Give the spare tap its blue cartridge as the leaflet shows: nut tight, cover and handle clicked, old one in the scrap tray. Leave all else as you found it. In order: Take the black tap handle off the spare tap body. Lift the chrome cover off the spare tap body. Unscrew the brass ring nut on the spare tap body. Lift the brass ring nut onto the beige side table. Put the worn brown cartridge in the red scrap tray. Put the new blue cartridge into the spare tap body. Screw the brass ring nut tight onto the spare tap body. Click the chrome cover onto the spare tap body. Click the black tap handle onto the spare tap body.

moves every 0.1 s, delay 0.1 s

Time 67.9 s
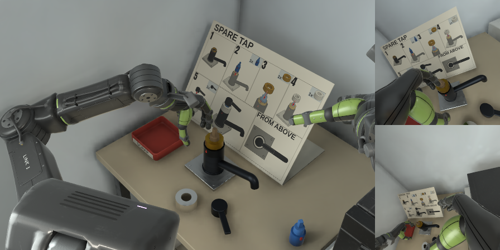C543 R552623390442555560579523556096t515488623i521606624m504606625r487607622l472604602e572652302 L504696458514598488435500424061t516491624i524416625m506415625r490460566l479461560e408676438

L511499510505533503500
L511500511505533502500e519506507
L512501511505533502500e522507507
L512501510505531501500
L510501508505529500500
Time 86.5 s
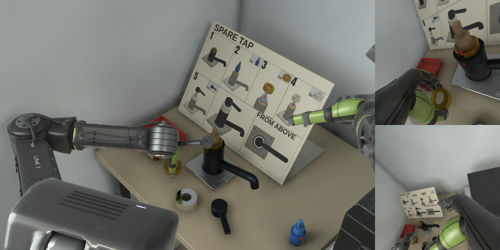C543 R552623390442555560579522556096t515488623i521606624m504606625r487607622l472604602e572652302 L487732463501600501503501400043t515482624i525425626m506425625r490457556l478458551e411682439

L499514498
L500509499
L500504498
hold
hold
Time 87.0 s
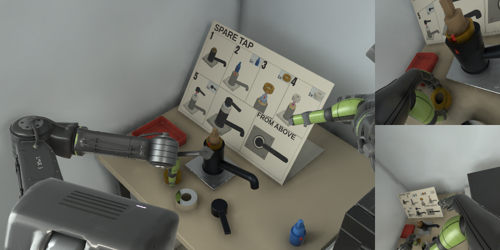C543 R552623390442555560579522556096t515488623i521606624m504606625r487607622l472604602e572652302 L487740462501600500504500400043t515482624i525425626m506425625r490457556l478458551e411684439

hold
L500498500500499500500t501492499i499504499m500503499
Lt500499500i500501500m500501500
L500498499t500502500i500498500m500498500
L500496498t500504500i500496500m500496500
L500488498500504499500t500510500i500489500m500489500r500501502l500501501
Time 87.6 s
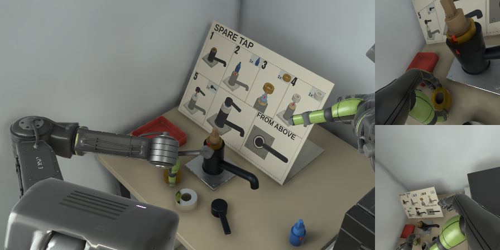C543 R552623390442555560579522556096t515488623i521606624m504606625r487607622l472604602e572652302 L487740463501600500505500400046t515484625i525423626m506424625r490457556l478458551e411684439

L500478500500509499500t500495500i499505500m500505500r500503510l501503509
L505472505500513500500t500494500i499505500m500505500
L512469511500515500500t500494500i499510500m500505500r500501507
L519466517500514499500t500495500m500504500
L524463520500512499500t500497499i500502499m500503499
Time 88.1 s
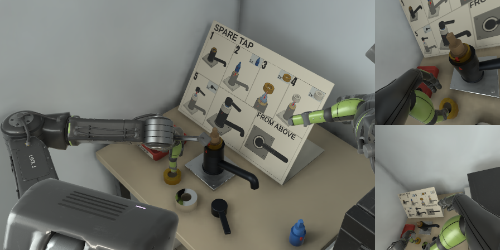C543 R552623390442555560579522557096t515488623i521606624m504606625r487607622l472604602e572652302 L491727466501600500484500401043t515483625i524426626m506424626r490460566l479461560e408680438

L524459517500511499500t500491499i500504499m500506499r500500498l500499498e519507508
L523455511500511498500t500499500i500502500m500501500r500501500l500499500e521504508
L523454503500511498500t500495499i500504499m500503499r500500499l500500499e524503508
L524458497500511499500t499502500i500499500m500499500r500500501l500500501e530501509
L530477494500510499500e531504508
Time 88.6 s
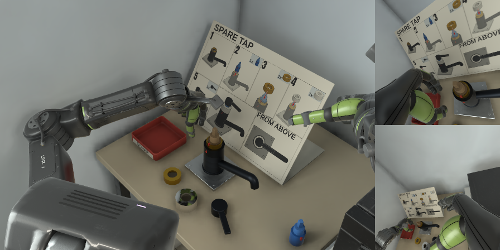C543 R552623390442555560579522556096t515488623i521606624m504606625r487607622l472604602e572652302 L503706473504600499465500406032t516477624i523430625m506429625r490460565l479461559e420683442

L533499493500508499500
L522516494500505499500
L508523497
L500520498
L499511498t500496500i500504500m500504500
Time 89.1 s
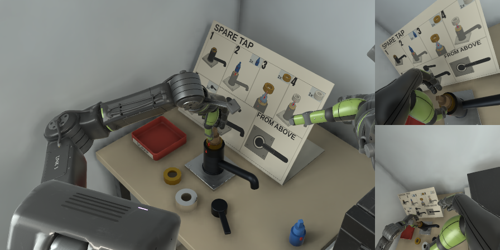C543 R552623390442555560579523556096t515488623i521606624m504606625r487607622l472604602e572652302 L515708471505600498454500411035t515478624i524429625m506428625r490460566l478461559e430686444

L500505498
L500503499t500496500i500504500m500504500
Lt500497500i500504500m500504500
Lt500497500i500504500m500504500
Lt500497500i500504500m500504500
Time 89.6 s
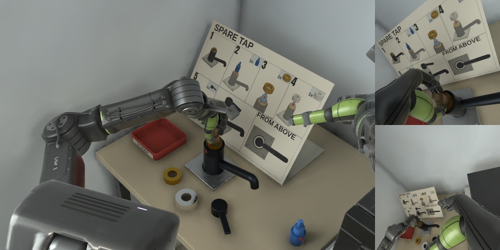C543 R552623390442555560579522556096t515488623i521606624m504606625r487607622l472604602e572652302 L515711471505600498454500411024t515473624i524434625m506434625r490460566l478461559e429687444

Lt500497500i500504500m500504500
Lt500501500i500505500m500504500
Lt500498500i500501500m500501500
L499493498t501492498i500502499m500502499r500500499l501500499
L499486498t501486496i499504498m500503498r500500497l501500497
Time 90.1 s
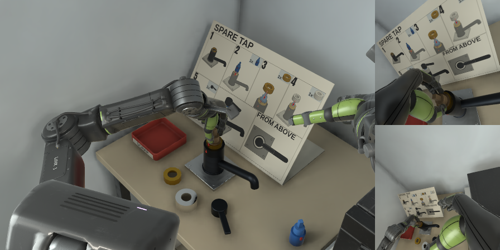C543 R552623390442555560579522556096t515488623i521606624m504606625r487607622l472604602e572652302 L515711471505600498454500411020t515473624i524438626m506437625r490460566l478461559e429687444

L500481498t501485496i499506498m500505497
L500480499i499507498m500507497r500500497l501500497
L500480499r500500497l500500498
L500482498l500500498
L500487498r500500497l500500498
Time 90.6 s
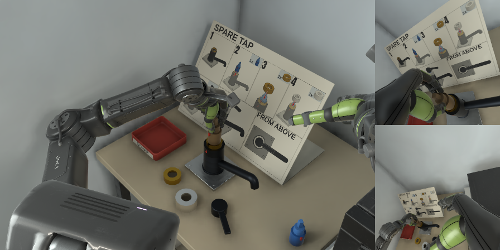C543 R552623390442555560579522556096t515488623i521606624m504606625r487607622l472604602e572652302 L515701470505600498454500411018t515470624i524438625m507437625r490460561l479460555e431686445

L500491499
Lr500499497l500499498
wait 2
Lr500499499l500499498
hold
L499499498
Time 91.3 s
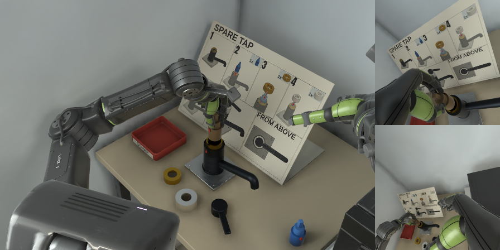C543 R552623390442555560579522556096t515488623i521606624m504606625r487607622l472604602e572652302 L515698470505600498454500411018t515470624i524438625m507437625r490459557l478459552e433685445

Lr499499499
hold
hold
L487498499500501500500
L474498500500503500500
L462501500500505500500
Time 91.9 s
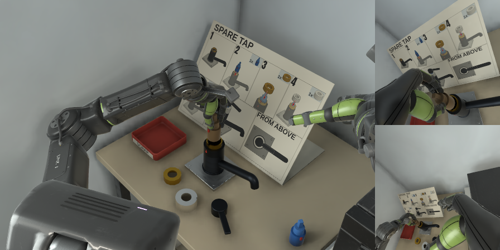C543 R552623390442555560579522556096t515488623i521606624m504606625r487607622l472604602e572652302 L514699470505600498453500412018t515470624i524438625m507437625r490458556l478459551e430684445

L456505501500506500500
L457513503500506500500
L462520507500506500500
L468522518500507499500
L473520529500507499500
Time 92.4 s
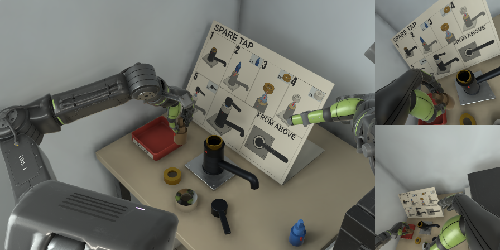C543 R552623390442555560579522557096t515488623i521606624m504606625r487607622l472604602e572652302 L491705473504600498444500417018t515470624i524438625m507437625r490458556l478459551e403674435

L477518535500506500500
L480516536500505500500
L484512532501504500500
L488509526501504500500t502487497i498507498r500499499
L491506518501503500500
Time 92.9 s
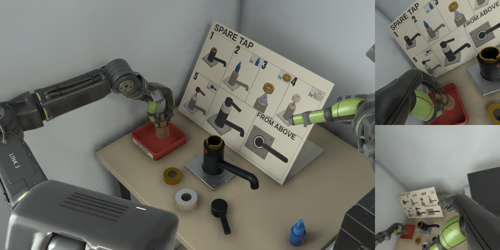C543 R552623390442555560579522556096t515488623i521606624m504606625r487607622l472604602e572652302 L479715491505600497435501424018t515470624i524438625m507437625r490458556l478459551e398670432

L494503511
L497500505500501500500
hold
hold
hold
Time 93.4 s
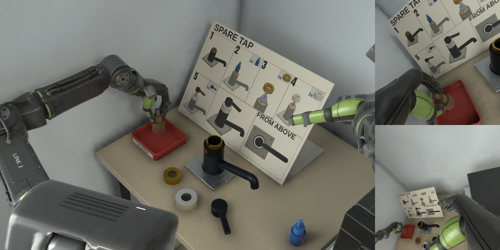C543 R552623390442555560579522556096t515488623i521606624m504606625r487607622l472604602e572652302 L477718498504600497432501426018t516470624i523438625m507438625r490457556l478459551e400671433

hold
L500508499
L500518500499500500500
L500521500
L499518499499500500500
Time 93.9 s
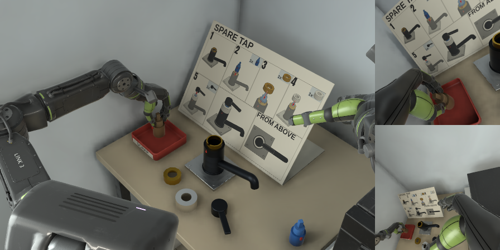C543 R552623390442555560579522556096t515488623i521606624m504606625r487607622l472604602e572652302 L477723498504600496432500426018t516470624i523438625m507438625r490457556l478459551e400672434

L499512499
L500507499
L500503498
hold
hold
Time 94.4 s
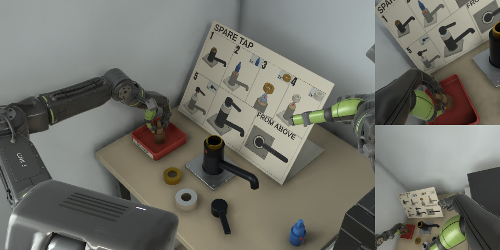C543 R552623390442555560579522556096t515488623i521606624m504606625r487607622l472604602e572652302 L477729498505600495432499426018t516470624i523438625m507438625r490457556l478459551e401672434

hold
Lt500493498i500504499m500503499
L500499499500499500500t499500500i500501500m500501500
Lt500502500i500498500m500498500
L500496499t500504500i499495500m500496500
L499484499500502500500t500508500i500490500m500490500r500501502l500501501
L501471497500505500500t500501500i500497500m500497500l501502502
L511468487500506500500t500503500i500496500m500496500r500502506l501502505
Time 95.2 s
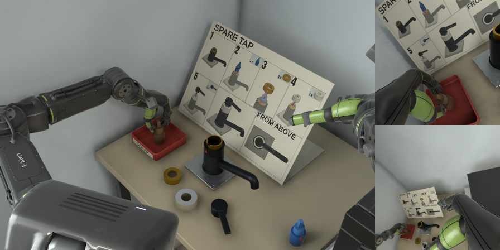C543 R552623390442555560579522556096t515488623i521606624m504606625r487607622l472604602e572652302 L477726498504600495432499427028t515475624i523432625m507433625r490458556l478459551e400672434

L523470476501506500500r500501504
L531475469501505500500i500498500
L535480465500504500500r500500502l500500502
L536482464
L536482464500502500500r500500502l500500502e519511511
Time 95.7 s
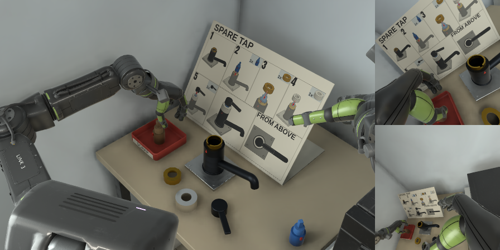C543 R552623390442555560579522556096t515488623i521606624m504606625r487607622l472604602e572652302 L489712485504600495425500434035t515478624i523428625m507429625r490459562l479461556e403674436

L536484464500502500500r500500502e523510512
L536486463500502500500r500500502l500500502
L536489462500503500500r500500502
L537492463
L537496463500502500500l501500501
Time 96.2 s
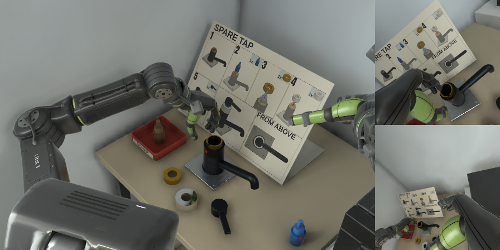C543 R552623390442555560579522556096t515488623i521606624m504606625r487607622l472604602e572652302 L509704465503600495422500437035t515478624i523428625m507429625r490459565l478461559e417681442

L538499462500503500500
L538502462
L537504462500502499500
L536507462501503499500
L536510462501503500500e541508498
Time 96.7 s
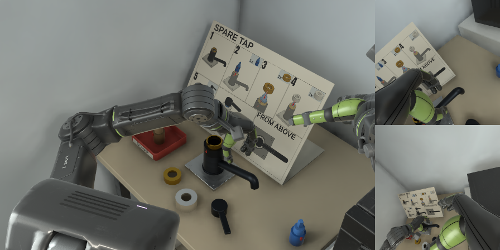C543 R552623390442555560579523556096t515488623i521606624m504606625r487607622l472604602e572652302 L530705445503600495420500440035t515478624i523428625m507429625r490459566l479461560e440688445

L537513463500502500500
L536513464500502500500
L534514465500502500500
L532514467500502499500
L528512470500502499500
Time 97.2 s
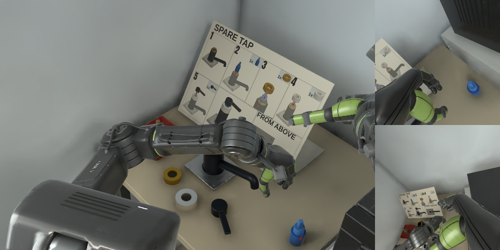C543 R552623390442555560579522556096t515488623i521606624m504606625r487607622l472604602e572652302 L550712425503600496417500444035t515478624i523428625m507429625r490459566l479461560e463694441

L523509476
L516507483500501500500
L510504489
L505502493
L503500495
